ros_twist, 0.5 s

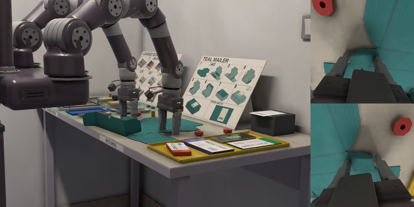R 508 -54 18, 0 6 -100, 1 -100 -6, 70. L 503 220 16, 0 -6 -100, 2 -100 6, 70. Base. Camera -415 -1303 352, 56 81 -15, 82 -57 1

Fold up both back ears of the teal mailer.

right_twist: {linear: {x: -0.001, y: 0.013, z: -0.001}, angular: {x: 0.00, y: 0.00, z: 0.00}}
right_gripper: {position: 0.070}
left_twist: {linear: {x: -0.001, y: -0.013, z: 0.000}, angular: {x: 0.00, y: 0.00, z: 0.00}}
left_gripper: {position: 0.070}
cmd_vel: {linear: {x: 0.000, y: 0.000}, angular: {z: 0.000}}
